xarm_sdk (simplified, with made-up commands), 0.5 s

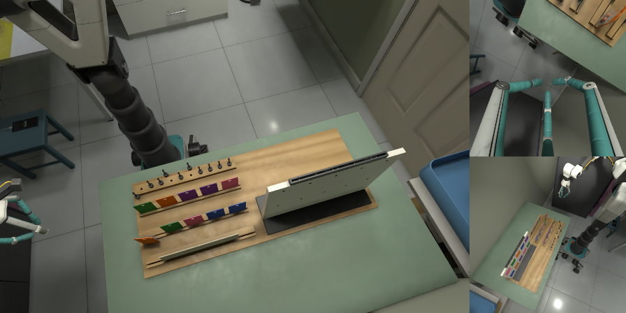R 454 -182 177, 0 0 -100, 99 15 0, 24, tips 0 -18 200, 16 9 199, -16 9 200. Base. Camera 674 332 889, -44 3 -90, 13 99 -4
arm.set_servo_cartesian([453.8, -181.9, 177.3, 180.0, -0.1, 98.6])
arm.set_gripper_position(117)
arm.move_thumb(0.0, -18.5, 199.6)
arm.move_index(15.7, 9.0, 199.4)
arm.move_middle(-16.0, 9.5, 199.8)
base.move(0.0, 0.0, 0.0)

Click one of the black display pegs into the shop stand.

arm.set_servo_cartesian([453.2, -177.1, 178.5, 180.0, 0.2, 98.7])
arm.set_gripper_position(118)
arm.move_thumb(0.0, -18.4, 199.8)
arm.move_index(16.3, 9.7, 199.8)
arm.move_middle(-16.3, 9.7, 199.9)
base.move(-30.4, 82.4, 0.1)
